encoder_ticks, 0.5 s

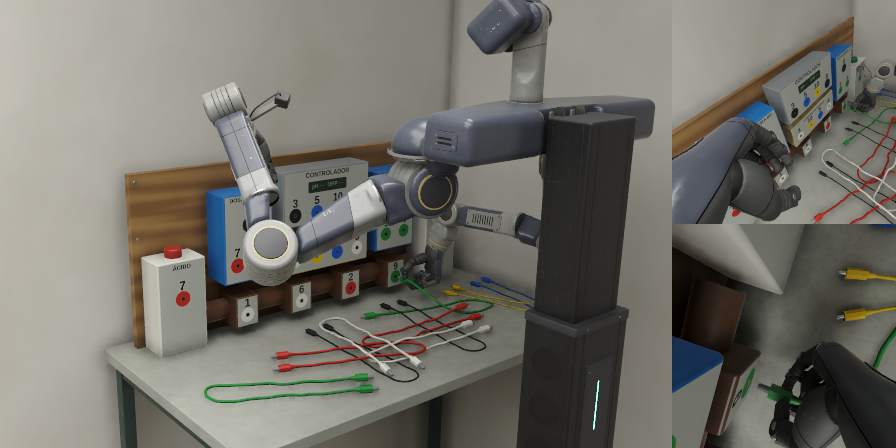R joints 49 44 -67 68 52 -69 115, 585 -232 46, 40 74 -54, -4 -57 -82, 3, tips 18 34 106, 19 58 108, 6 45 62, -10 43 56, -22 42 51. L joints 72 74 -41 93 104 -99 0, 425 303 422, -10 -39 -92, -86 49 -11, 23, tips 15 -27 125, 21 -66 125, 4 -66 125, -12 -67 122, -28 -69 109. Torso joints 643. Base. Camera -927 1211 769, 76 -60 -26, -62 -78 1
2609,2545,1286,2817,2637,1259,3359,3,18,34,106,19,58,108,6,45,62,-10,43,56,-22,42,51,2862,2895,1583,3102,3236,917,2046,23,15,-27,125,21,-66,125,4,-66,125,-12,-67,122,-28,-69,109,643,0,0,2048

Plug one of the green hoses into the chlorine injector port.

2577,2563,1300,2783,2645,1260,3370,0,21,55,93,22,38,94,6,45,62,-10,43,55,-22,42,51,2862,2895,1584,3103,3236,916,2047,23,15,-27,125,21,-66,125,4,-66,125,-12,-66,122,-28,-69,109,643,0,0,2048
